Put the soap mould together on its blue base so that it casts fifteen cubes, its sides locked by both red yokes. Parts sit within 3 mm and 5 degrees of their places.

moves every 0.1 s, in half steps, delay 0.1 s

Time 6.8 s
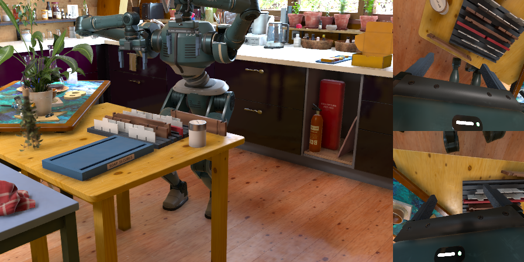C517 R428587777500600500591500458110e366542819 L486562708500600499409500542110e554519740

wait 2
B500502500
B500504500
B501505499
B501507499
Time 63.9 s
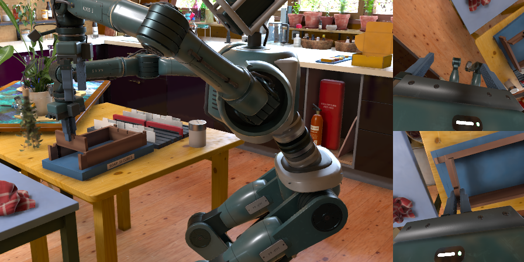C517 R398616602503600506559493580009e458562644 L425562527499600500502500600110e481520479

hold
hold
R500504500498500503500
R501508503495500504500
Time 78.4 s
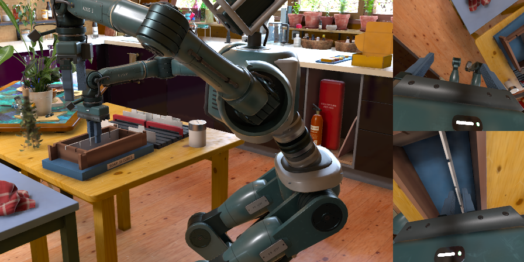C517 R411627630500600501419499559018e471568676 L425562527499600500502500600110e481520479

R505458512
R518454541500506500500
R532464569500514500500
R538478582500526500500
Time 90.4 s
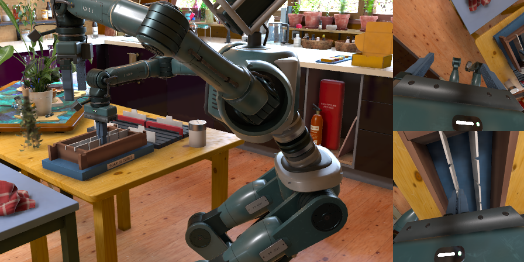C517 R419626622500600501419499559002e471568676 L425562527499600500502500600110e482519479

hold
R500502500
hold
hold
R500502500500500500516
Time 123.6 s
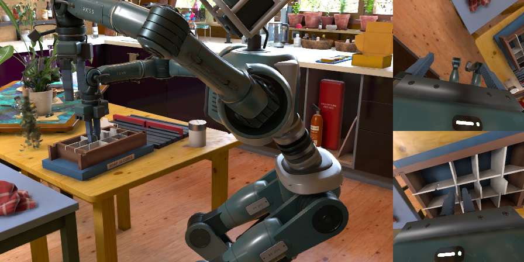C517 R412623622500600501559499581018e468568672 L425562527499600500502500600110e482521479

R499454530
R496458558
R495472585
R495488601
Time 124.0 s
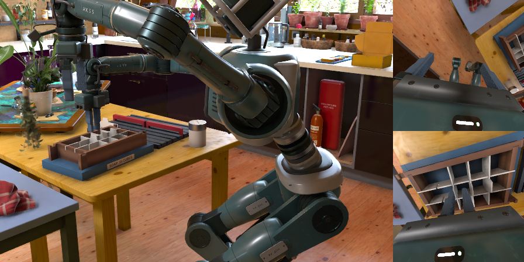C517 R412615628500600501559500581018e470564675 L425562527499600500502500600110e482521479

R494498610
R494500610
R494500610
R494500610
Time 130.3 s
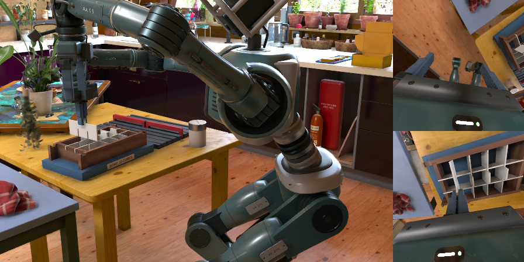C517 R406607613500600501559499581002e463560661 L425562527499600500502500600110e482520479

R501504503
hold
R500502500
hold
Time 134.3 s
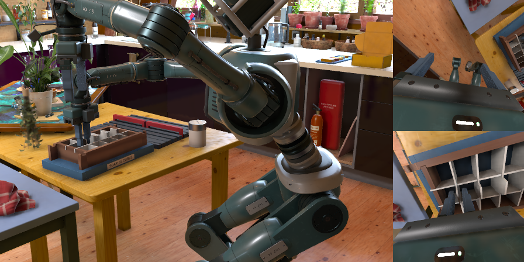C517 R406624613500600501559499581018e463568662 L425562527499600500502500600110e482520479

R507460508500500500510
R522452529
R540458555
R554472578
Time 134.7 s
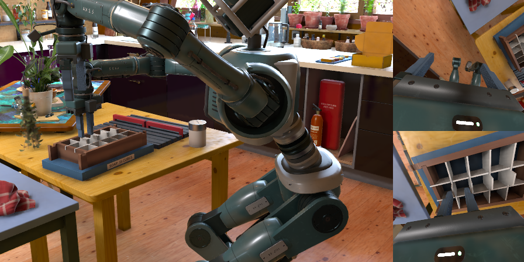C517 R408616617499600501559499581028e464565665 L425562527499600500502500600110e482520479

R563488587
R565496591
R565500591
R565500591
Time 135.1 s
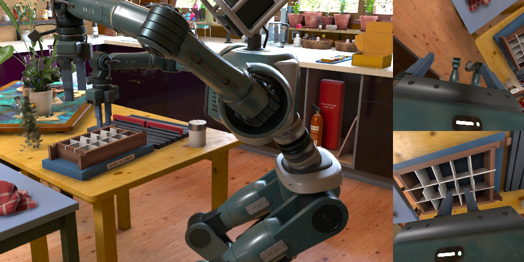C517 R423613637499600501559500581028e480564687 L425562527499600500502500600110e482520479

R565500591499498497500
R567500592
R567500592
R565500591
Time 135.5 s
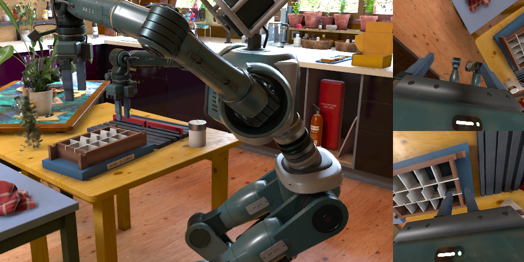C517 R435613654500600501559499581028e493565697 L425562527499600500502500600110e482520479

R563500590
R565500591
R565500591
R565500591
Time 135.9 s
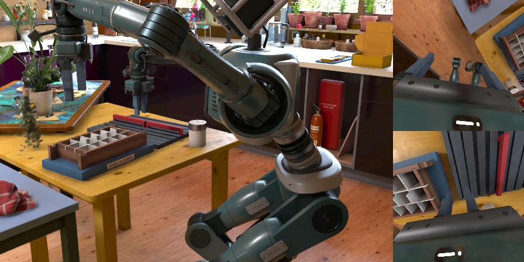C517 R448613673500600501558499581028e513565706 L425562527499600500502500600110e482520479

R565500591
R561502586
R556508579
R541516561
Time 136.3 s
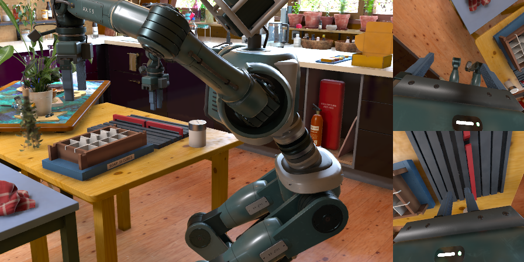C517 R461613691500600501558499581028e532564709 L425562527499600500502500600110e482520479

R527522541
R514520520
R506512506
hold
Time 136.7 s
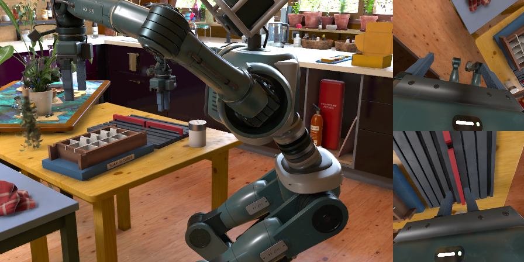C517 R467617699501600501558499581028e541564709 L425562527499600500502500600110e482520479

R498502499
hold
hold
R500506500
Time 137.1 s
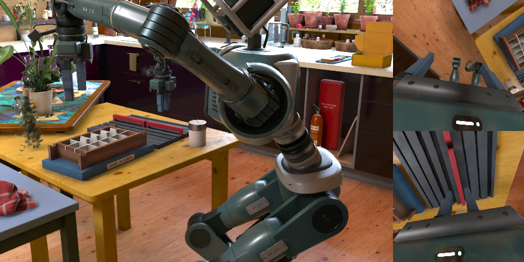C517 R466617699501600501558499581028e541564709 L425562527499600500502500600110e482520479

R500518500
R500538500
R500552500
R500556500
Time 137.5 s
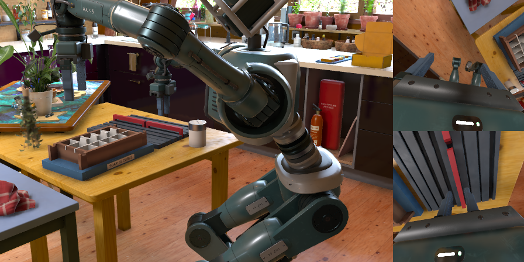C517 R466623699501600501558499581028e541564709 L425562527499600500502500600110e482520479

R500550500
R500536500
R500524500
hold
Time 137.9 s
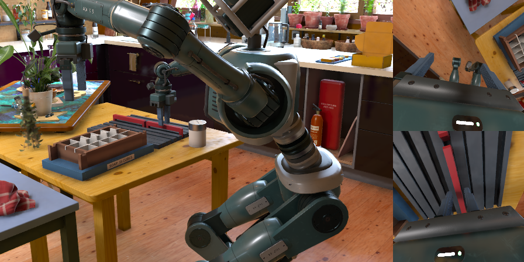C517 R467632699501600501558499581028e540564709 L425562527499600500502500600110e482520479

R500504500
hold
R500500500500500500472
hold
hold
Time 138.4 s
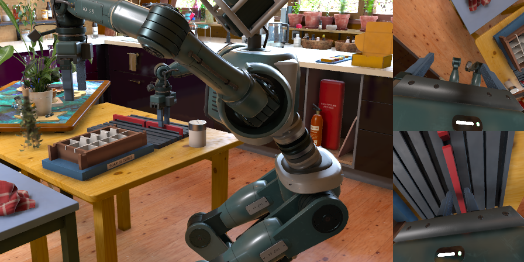C517 R467633699501600501558499581024e540564709 L425562527499600500502500600110e482520479

hold
hold
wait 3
R500496500
R500492500
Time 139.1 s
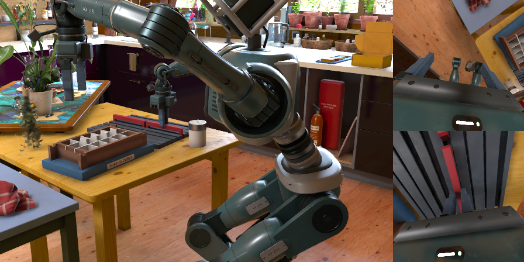C517 R467633699501600501558499581013e540564709 L425562527499600500502500600110e482520479

R500480500
R501464498
R499444495
R493428489
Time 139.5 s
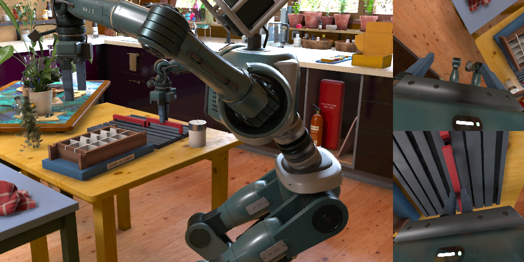C517 R467627698501600501558499581013e540564709 L425562527499600500502500600110e482520479

R482418476
R469418457
R457432438
R446450425
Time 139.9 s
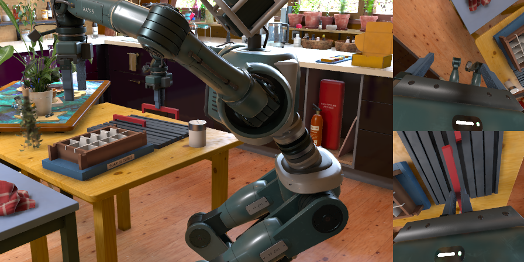C517 R462611692500600501559499581013e536564709 L425562527499600500502500600110e482520479

R440472417e412496493 Le500498500
R437486413
R437494413
R438502411
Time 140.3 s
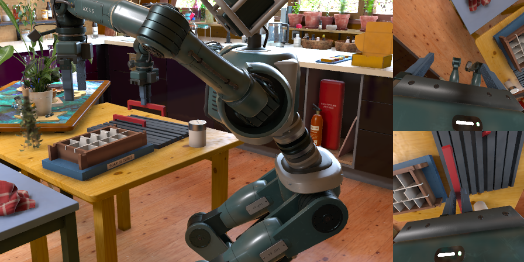C517 R450605675501600501559499581013e518563707 L425562527499600500502500600110e482520479

R440506417
R448508426
R462516446
R476522465
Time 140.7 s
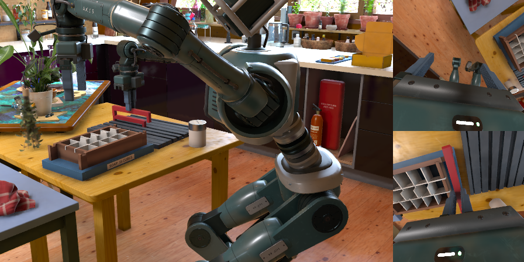C517 R438607658501600501559499581013e500563701 L425562527499600500502500600110e482520479

R488520484
R496514495
hold
R500504500
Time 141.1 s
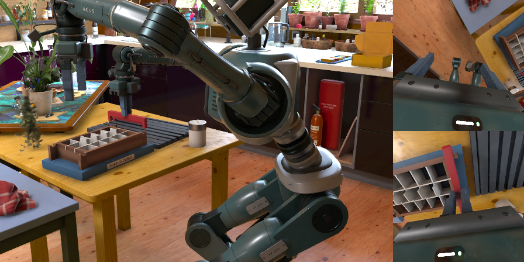C517 R436610655501600501559499581013e496564699 L425562527499600500502500600110e482520479

R500502500500502500500
hold
hold
R500508500497500501500
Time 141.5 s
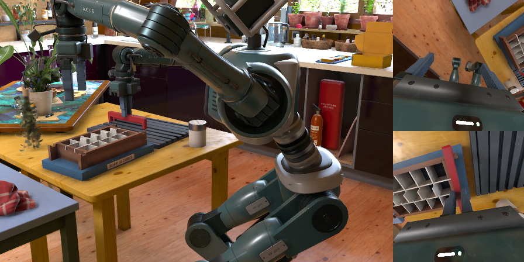C517 R436611655501600501559499581013e496565699 L425562527499600500502500600110e482520479

R500516500496500502500
R502520501e506500506
R500518500e503498502
R500516500
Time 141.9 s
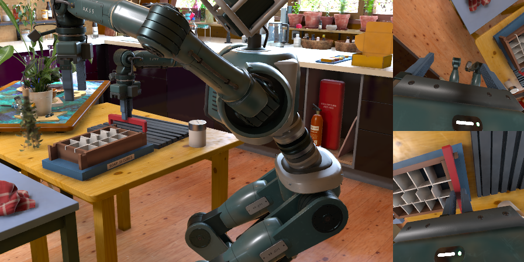C517 R436614655500600499559501580013e497565700 L425562527499600500502500600110e482520479

R500516500
R500516500
R500518500
R500518500
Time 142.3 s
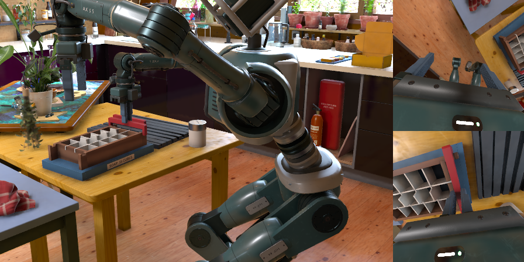C517 R436617655499600499559501581013e497566700 L425562527499600500502500600110e482520479

R500516500
R502514501
R502510501
R500508500
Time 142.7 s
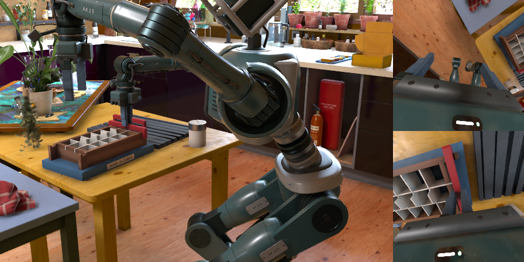C517 R436620655499600499559501581013e497567700 L425562527499600500502500600110e482520479

hold
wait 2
R500502500
R500504500
R500506500
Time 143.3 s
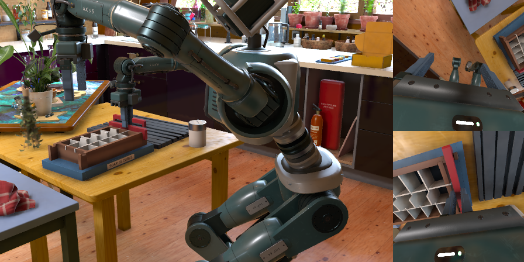C517 R436621655500600499559501581013e497567700 L425562527499600500502500600110e482520479

R500508500
hold
hold
R500504500
R500502500500500500516
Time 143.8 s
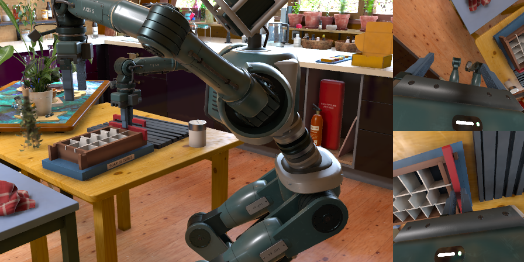C517 R436621655499600499559501581013e497567700 L425562527499600500502500600110e482520479

hold
hold
hold
R500498500
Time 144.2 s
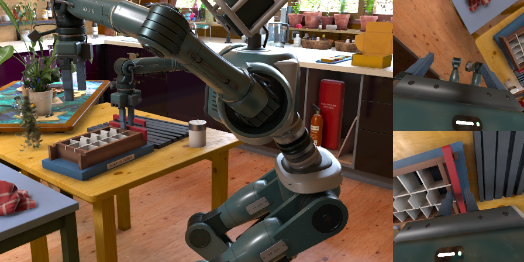C517 R436621655499600499559501581029e497567700 L425562527499600500502500600110e482520479

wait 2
R500496500
R499490502
R498478511
R498466524
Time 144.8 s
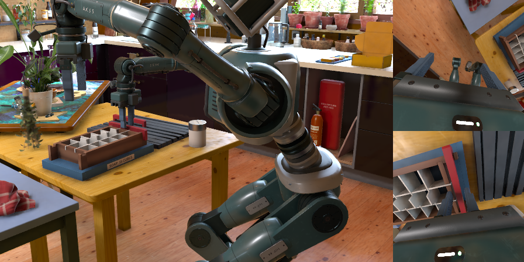C517 R436620655499600499559501581029e497567700 L425562527499600500502500600110e482520479

R496466551
R491470576
R490482598
R489492607501500498500
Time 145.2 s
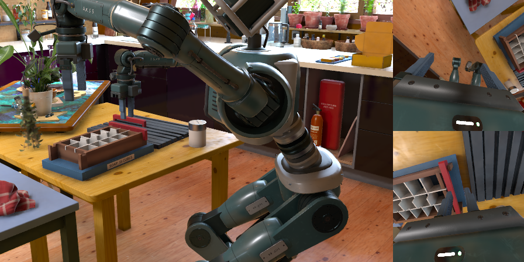C517 R435614665499600499559501581029e501565702 L425562527499600500502500600110e482520479

R489500611
R487500610
R487500610
R487500610
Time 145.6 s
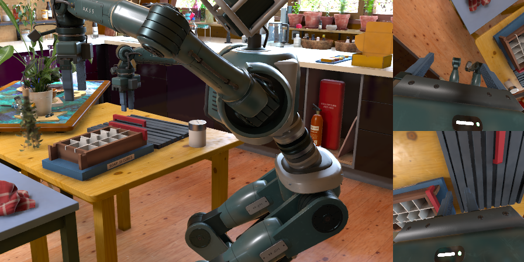C517 R432613690501600499559500581029e506565704 L425562527499600500502500600110e482520479

R487500610503498499500e492492498
R488500609
R487502603
R487508594
